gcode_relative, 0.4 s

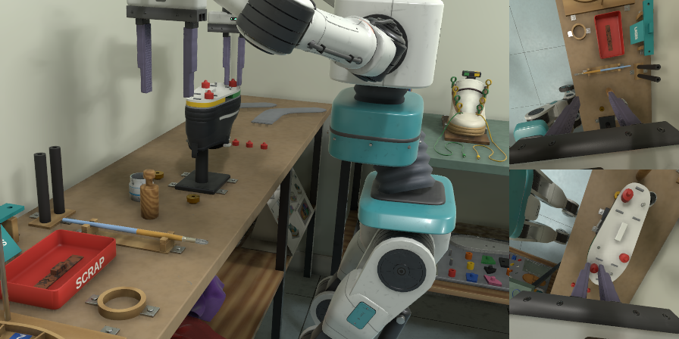R 409 -78 235, 0 0 -100, 97 24 0, 19. L 392 362 291, 0 0 -100, 100 -1 0, 70. Base. Camera -19 1282 485, 24 -91 -32, -96 -27 4

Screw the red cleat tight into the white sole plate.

T1 G91 G1 X-0.4 Y-0.2 Z-0.1 A0.0 B0.1 C-51.6 S0.0
